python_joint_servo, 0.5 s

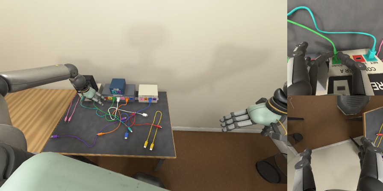R joints 144 57 -139 125 -75 21 59, 424 -330 276, 0 0 -100, 0 100 0, 126, tips 0 -75 145, 23 74 147, 0 74 147, -23 74 147. L joints 89 68 -113 82 -57 -2 17, 544 521 57, 18 3 -98, -3 100 3, 7, tips 0 14 144, 23 -77 145, 0 -10 146, -23 -77 145. Torso joints 797. Base. Camera 130 20 700, 64 17 -75, 25 -97 0
right.servo_j([2.514, 1.003, -2.428, 2.188, -1.301, 0.363, 1.027])
right.gripper.move(0.126)
right.move_thumb(0.000, -0.075, 0.145)
right.move_index(0.023, 0.074, 0.147)
right.move_middle(0.000, 0.074, 0.147)
right.move_ring(-0.023, 0.074, 0.147)
left.servo_j([1.554, 1.182, -1.969, 1.439, -0.992, -0.033, 0.299])
left.gripper.move(0.007)
left.move_thumb(0.000, 0.014, 0.144)
left.move_index(0.023, -0.077, 0.145)
left.move_middle(0.000, -0.010, 0.146)
left.move_ring(-0.023, -0.077, 0.145)
torso.move(0.797)
base.move(0.000, 0.000, 0.000)

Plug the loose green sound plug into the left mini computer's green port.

right.servo_j([2.514, 1.002, -2.428, 2.187, -1.300, 0.364, 1.027])
left.servo_j([1.544, 1.205, -1.965, 1.455, -0.945, -0.038, 0.273])
left.gripper.move(0.000)
left.move_thumb(0.000, -0.002, 0.137)
left.move_index(0.023, -0.078, 0.145)
left.move_middle(0.000, 0.014, 0.133)
left.move_ring(-0.023, -0.078, 0.145)
base.move(0.000, 0.000, -0.001)
